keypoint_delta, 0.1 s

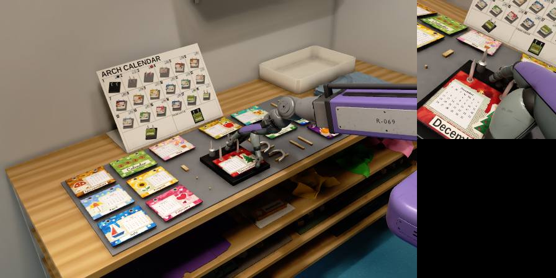R 61 741 1131, -30 93 -23, -68 -4 73, 93, tips 15 -16 118, 22 110 115, 4 112 119, -12 112 115, -28 107 95. Base. Camera 785, -3 51 86, 100 6 0

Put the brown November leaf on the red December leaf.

R500484500t500500500i500500500m500500500r500500500l499501499 B500500500
